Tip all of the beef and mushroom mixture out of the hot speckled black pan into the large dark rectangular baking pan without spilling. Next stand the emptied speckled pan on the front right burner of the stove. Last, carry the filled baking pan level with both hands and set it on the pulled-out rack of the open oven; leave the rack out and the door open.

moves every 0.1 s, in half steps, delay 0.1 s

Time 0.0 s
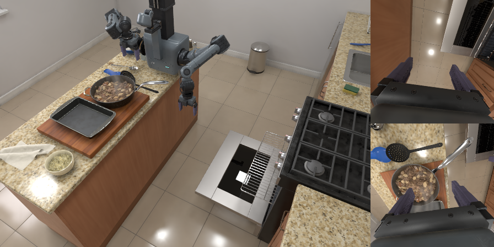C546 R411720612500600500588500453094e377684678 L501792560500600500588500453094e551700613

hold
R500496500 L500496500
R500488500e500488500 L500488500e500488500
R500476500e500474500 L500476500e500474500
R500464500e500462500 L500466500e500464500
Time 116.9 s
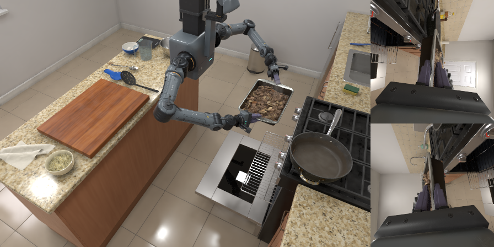C546 R605764519589522540490595470016e473718485 L650764593506523403476406476016e615728728

R501498498
R501502498e498502501 L502502499e500504500
R501510498e498508501 L502510499e500512500
R499518498e498514501 L500518500e500518500
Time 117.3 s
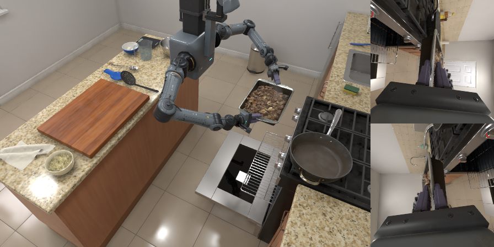C546 R605764519589522540491595470016e473719485 L650764593506523403476406476016e615730728

R499522498e498522501 L499522498e501522502
R501528498e498528501 L502526499e502528499
R501534498e498532501 L502534499e501534502
R501540498e500536500 L502540499e500536500
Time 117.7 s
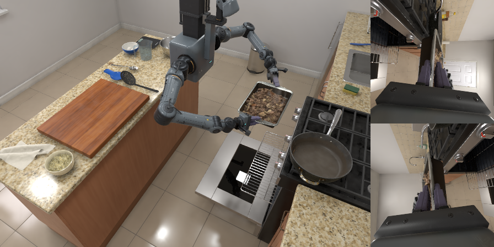C546 R605771519589521540491595470016e473726485 L650770593506523403476406476016e615737728

R501544498e502536499 L502546499e501536498
R501540498e500532500 L501540498e502532499
R501536498e498532501 L500536500e502532499
R501532498493500506500e498532501 L500532500e501532502
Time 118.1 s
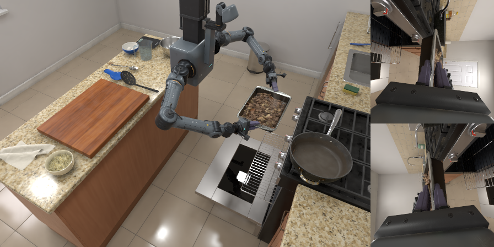C546 R605780519589521540491595470015e473735485 L650780593506523403476406476015e616745728

R501538498e498534501 L502538499e500538500
R501532498e498530501 L501530498e502532499
R501534498e498530501 L501532498e501532502
R501532498e498532501 L502530499e501532502
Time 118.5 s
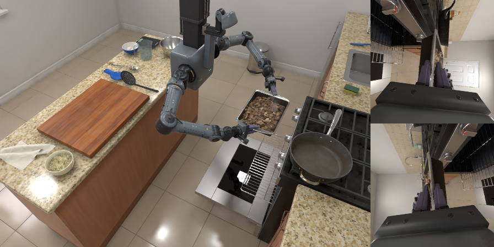C546 R605789519589522540490595470016e473743485 L650789593506523403476406476016e615754728

R501538498e498534501 L500538500e501536502
R501538498e498536501 L502538499e500538500
R501536498e498532501 L501534498e500532500
R501530498e500526500 L501528498e502526499
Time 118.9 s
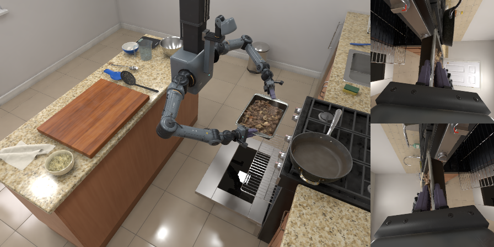C546 R605797519589522540490595470016e473752485 L650798593506523403476406476016e615762728

R501530498e500526500 L501530498e501528502
R501530498e500528500 L502530499e501530502
R501536498e500532500 L500536500e501532502
R501538498e500534500 L502536499e500534500
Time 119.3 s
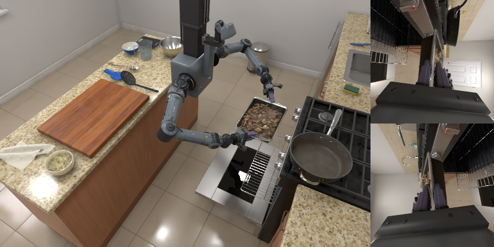C546 R605805519589522540490595470016e473759485 L650805593506523403476406476016e615770728

R501532498e500530500 L502530499e500530500
R501528498e500526500 L501528498e502528501
R501534498e498532501 L501534498e501534502
R501538498e500534500 L502536499e500536500
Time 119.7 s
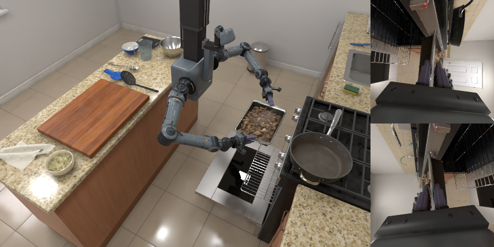C546 R605813519589522540490595470016e473767485 L650813593506523403476406476016e615778728

R501534498e500530500 L502532499e501530502
R501532498e500532500 L502532499e501532502
R503536497e498536501 L501536498e501536502
R501540498e500536500 L501538498e500538500
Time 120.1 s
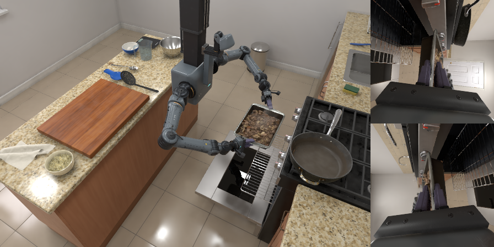C546 R605821519589522540490595470016e473776485 L650821593506523403476406476016e615786728

R501538498e500532500 L501536498e500534500
R501528498e498526501 L502528499e501526502
R501528498e498526501 L502528499e501528502
R501532498e500530500 L502530499e501532502
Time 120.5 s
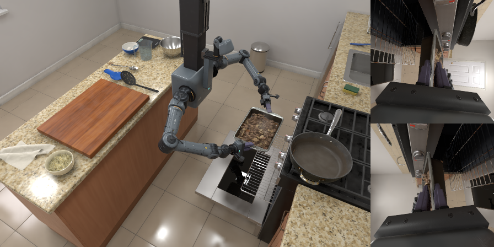C546 R605829519589522540490595470016e473783485 L650829593506523403476406476016e615794728

R501540498e500536500 L501540498e502536499
R501538498e500536500 L501538498e502536499
R501538498e500536500 L501536498e501536502
R503538497e500538500 L502536499e501538502
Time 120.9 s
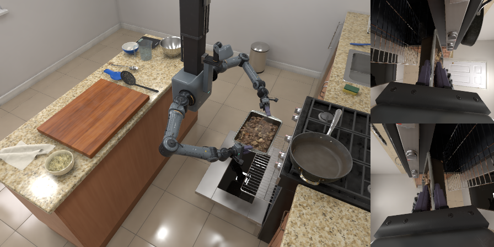C546 R605838519589522540490595470016e473792485 L650838593505523403476406476016e616803728

R503542497e500540500 L502540499e500540500
R501540498e500536500 L502540499e500538500
R501536498e498532501 L501536498e500536500
R501532498e500530500 L501532498e500532500
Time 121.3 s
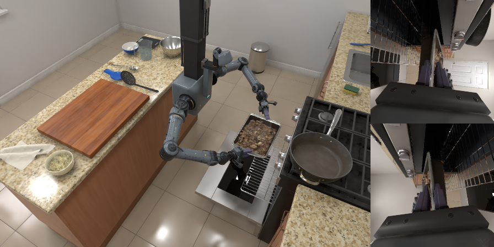C546 R605847519589522540490595470016e473802485 L650847593506523403476406476016e615812728

R503528497e500528500 L501528498e502528501
R503536497e500534500 L502534499e502532501
R501540498e500538500 L502538499e500538500
R501538498e500534500 L502538499e500536500
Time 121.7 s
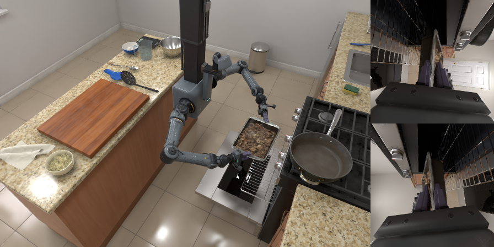C546 R605857519589522540490595470016e473810485 L650856593506523403476406476016e615820728

R501530498e498530501 L501530498e502532499
R503524497e496530499 L503522497e501530502
R503516497e496522501 L503516497e501522502
R501510498e498510501 L502510499e501512502
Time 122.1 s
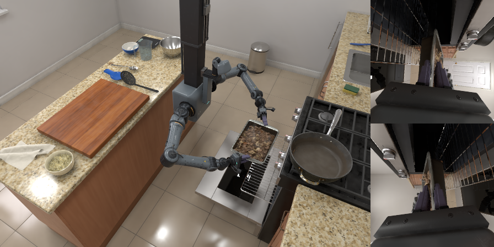C546 R605862519589522540490595470016e473817485 L650862593506523403476406476016e615827728

R501506498 L502504499e500506500
Le501500498
hold
hold
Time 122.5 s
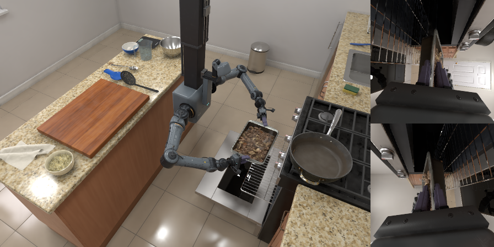C546 R605863519589522540490595470016e473818485 L650863593506523403476406476016e615828728

hold
L502498499505500496500
hold
hold
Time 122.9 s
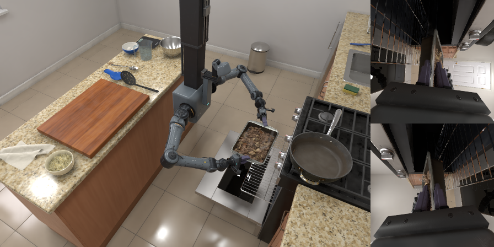C546 R605863519589522540490595470016e473818485 L650863593506523403476406476016e615828728

R502498499
hold
hold
hold
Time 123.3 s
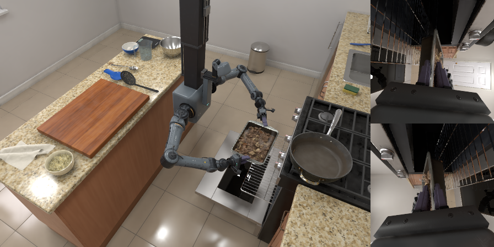C546 R605863519589522540490595470016e473818485 L650863593506523403476406476016e615828728

hold
hold
hold
hold
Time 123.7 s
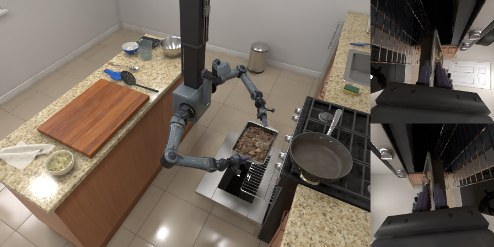C546 R605863518589522540490595469016e473818485 L650863593506523403476406476016e615828728

hold
hold
hold
hold
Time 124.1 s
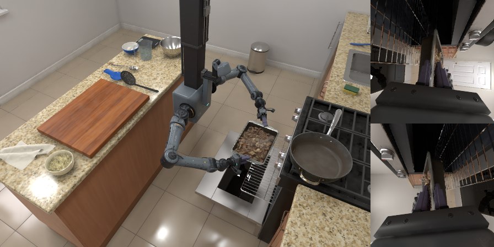C546 R605863518589522540490595469016e473818485 L650863593506523403476406476016e615828728

hold
hold
hold
hold
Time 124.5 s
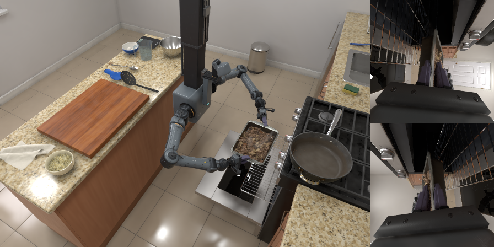C546 R605863519589522540490595470016e473818485 L650863593506523403476406476016e615828728

hold
hold
hold
hold
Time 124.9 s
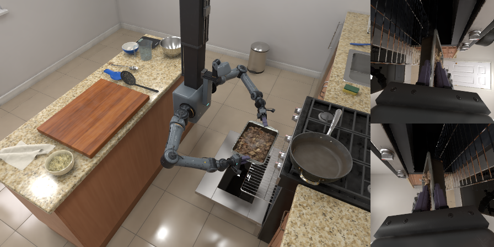C546 R605863518589522540490595469016e473818485 L650863593506523403476406476016e615828728

hold
hold
hold
hold
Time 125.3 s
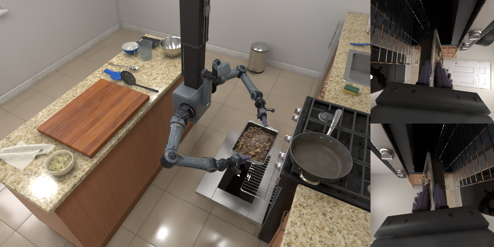C546 R605863518589522540490595470016e473818485 L650863593506523403476406476016e615828728

hold
hold
hold
hold
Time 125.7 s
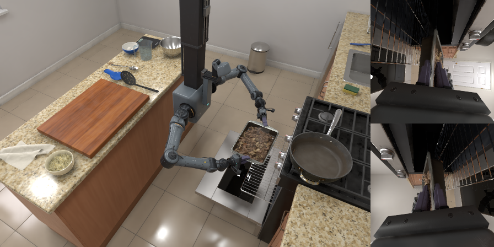C546 R605863518589522540490595469016e473818485 L650863593506523403476406476016e615828728

hold
hold
hold
hold
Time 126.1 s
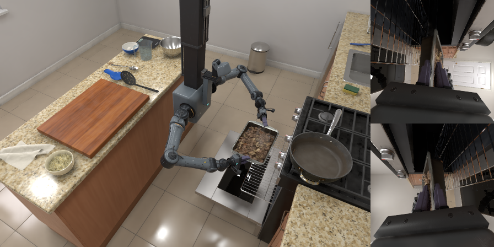C546 R605863518589522540490595469016e473818485 L650863593506523403476406476016e615828728

hold
hold
hold
hold
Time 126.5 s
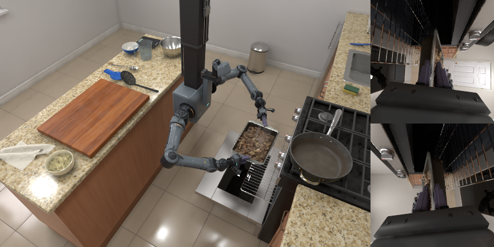C546 R605863518589522540490595469016e473818485 L650863593506523403476406476016e615828728

hold
hold
hold
hold
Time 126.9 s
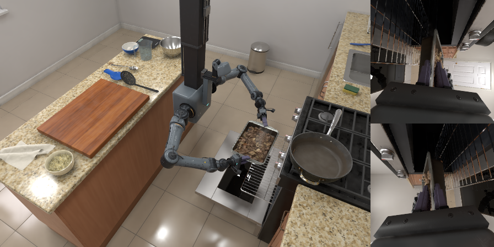C546 R605863518589522540490595469016e473818485 L650863593506523403476406476016e615828728

hold
hold
hold
hold
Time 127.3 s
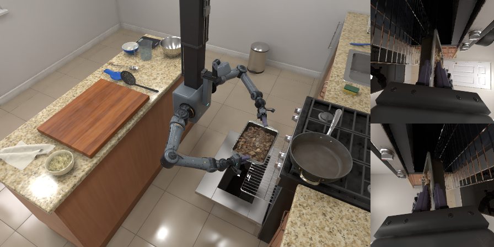C546 R605863518589522540490595469016e473818485 L650863593506523403476406476016e615828728

hold
hold
hold
hold
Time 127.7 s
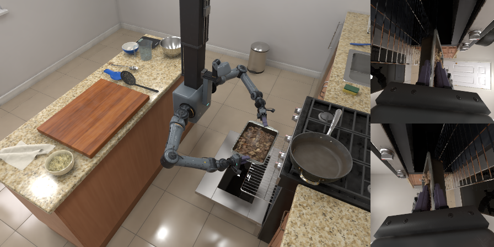C546 R605863518589522540490595469016e473818485 L650863593506523403476406476016e615828728

hold
hold
hold
hold
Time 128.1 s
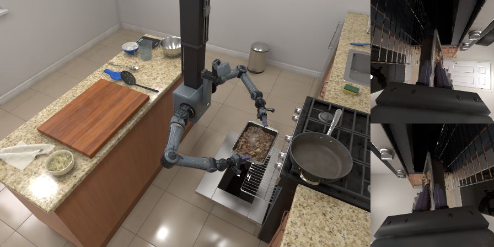C546 R605863518589522540490595469016e473818485 L650863593506523403476406476016e615828728

hold
hold
R529514484495498505500 L525512487
R556528468 L548528472505498495500
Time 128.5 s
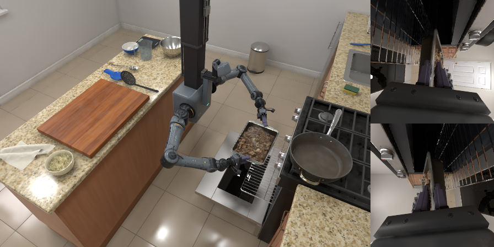C546 R605863518589522540490595470016e475818484 L651864593506523403476406476016e616830727

R571534462495496504500 L561532467505496495500
R572530462495496504500 L561528467e525522456
R567534465 L556532470505496496500e525520454
R561536467493498506500 L552534471505496496500e522522452
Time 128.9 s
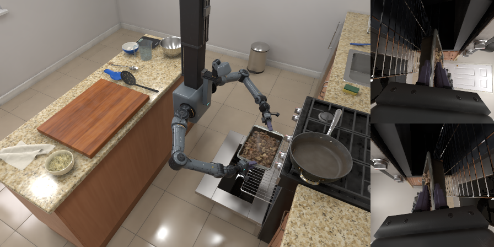C546 R620871510588522543491595469016e491823484 L663871585508523403476406475016e622836717

R561536467 L552536469503496497500e520522451
R565538464495500504500 L556536468503496497500e519522447
R567542465495500504500 L559540467e518518445
R564544468 L559544467e519520439
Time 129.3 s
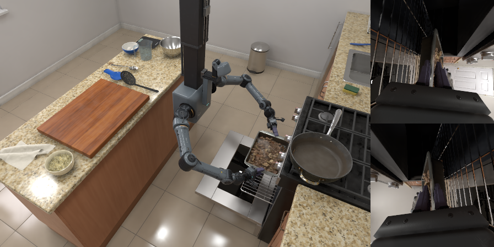C546 R633880502587522545492595469016e507829487 L674880579509523403477406475015e626842705

R557552472 L554550471e514522438
R549552476 L547552475e510520439
R531546485 L529546484e505516457
R515534494 L512534491e500512477
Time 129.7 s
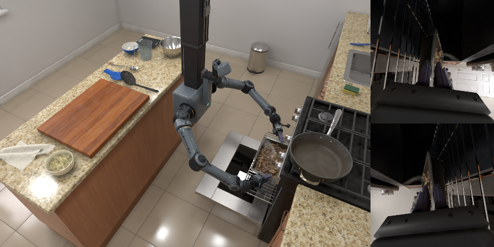C546 R644892497586523545492595469016e520838494 L685892573509523403477406475015e628848692

R506526498 L503524495e499506490
R504520501 L501518496e500504494
R506514500 L503514495e501504496
R508506498 L505508495e501502498
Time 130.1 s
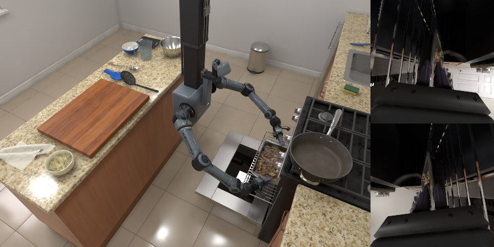C546 R644898497587523545492595469016e522842496 L685898573509523403477406475015e627850690

R508508500 Le503500497
R504508501
hold
hold
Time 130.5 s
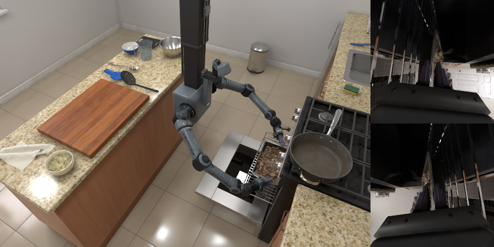C546 R645898496587522545492595469016e522842496 L686898573509523403477406476015e627850689

hold
hold
hold
hold
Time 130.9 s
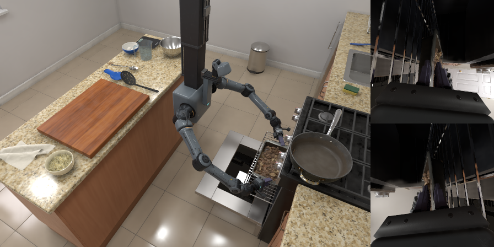C546 R645898496587522545492595469016e522842496 L686898573509523403477406476015e627850690

R501512504497502503526 L497510497502496499527
hold
hold
R501512504
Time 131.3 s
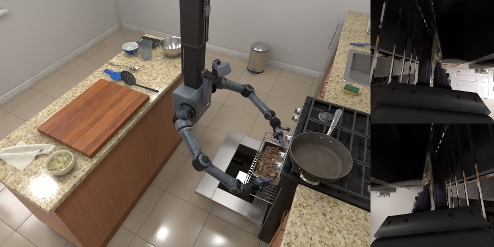C546 R645898496587521545493595470016e522843496 L686897573510521403478405477014e626851689

L498508499
L501502502504500499500
R494500493 L500500508
R477494485 L501494527
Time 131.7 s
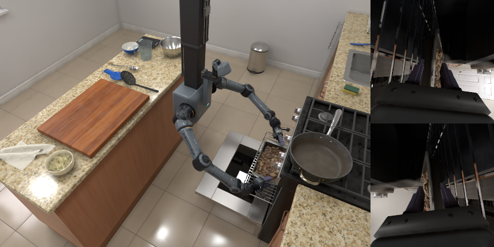C546 R645899496587524544491594468042e522842496 L686898572511523403477406475042e627850690

R458486476 L497486549e498480546
R439480473 L487480568
R424472479 L475474575
R414460495 L458462574
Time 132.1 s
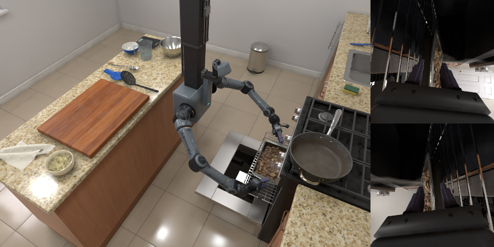C546 R635895491587524543490594467042e509836489 L685895584511524403477406474042e625845704

R411450510 L442452568
R413446522e407448478 L431446560
R424454527e420454487 L436454548
R459474517 L463474525
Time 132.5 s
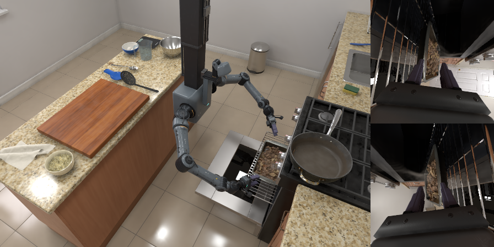C546 R615884494587524543490594467042e489825484 L672884598511524404477406474042e618836722

hold
R506496498 L505496496
hold
hold
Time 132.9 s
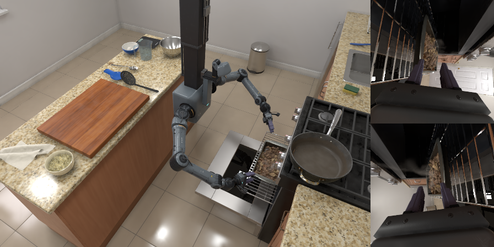C546 R613882495587524543490594467042e487824484 L669882600511524403477406475042e617835724

hold
R496502501 L496502501
R496502499 L498502501
hold
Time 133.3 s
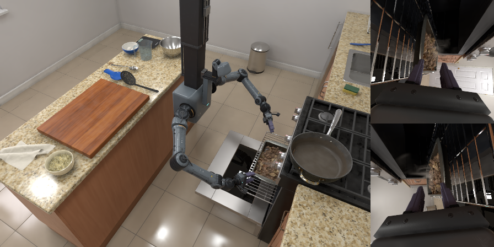C546 R612883495587524544490594467042e487825484 L668882600511524403477406475042e617835724

R498500499
hold
hold
hold
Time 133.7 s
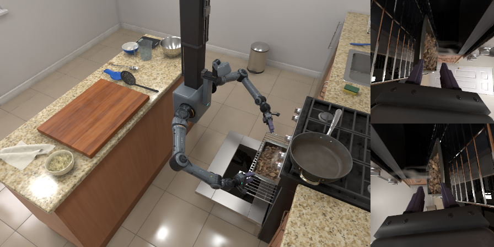C546 R611883495587524544490594467042e487824484 L668883600511524403477406475042e617835724

hold
hold
hold
hold
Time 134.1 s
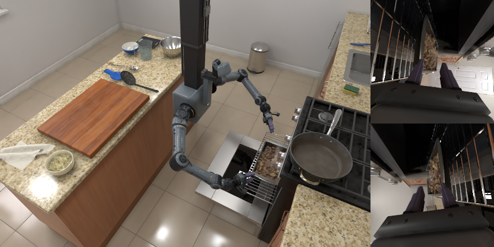C546 R612883495587524544490594467042e487824484 L669883600511524403477406475042e617835724

hold
hold
hold
hold
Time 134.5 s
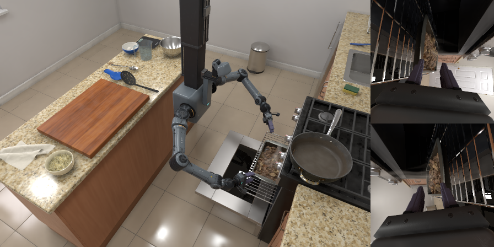C546 R612883495587524544490594467042e487824484 L669883600511524403477406475042e617835724

hold
hold
hold
hold
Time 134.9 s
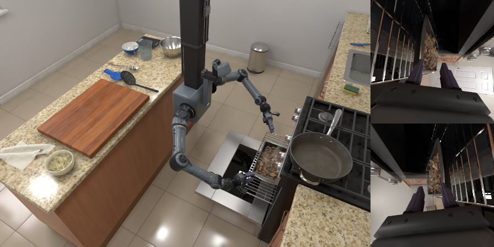C546 R612883495587524544490594467042e487824484 L669883600511524403477406475042e617835724

hold
hold
hold
hold
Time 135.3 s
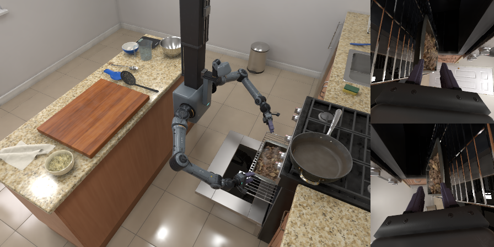C546 R612883495587524544490594467042e487824484 L669883600511524403477406475042e617835724

hold
hold
hold
hold
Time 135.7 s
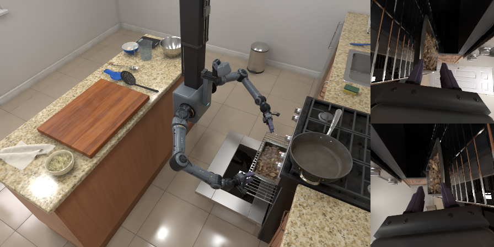C546 R612883495587524544490594467042e487824484 L669883600511524403477406475042e617835724

hold
hold
hold
hold
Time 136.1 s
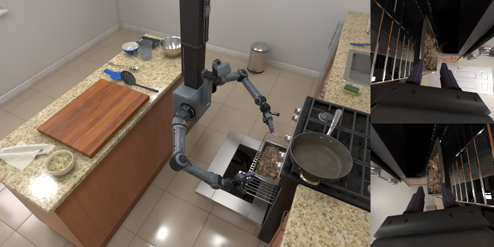C546 R612883495587524544490594467042e487824484 L669883600511524403477406475042e617835724

hold
hold
hold
hold
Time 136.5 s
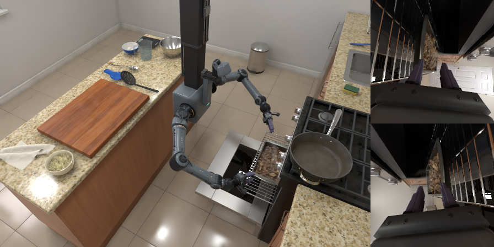C546 R612883495587524544490594467042e487824484 L669883600511524403477406475042e617835724

hold
hold
hold
hold
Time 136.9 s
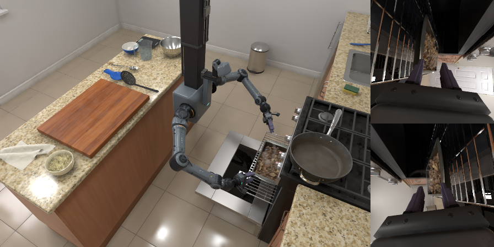C546 R612883495587524544490594467042e487824484 L669883600511524403477406475042e617835724

hold
hold
hold
hold
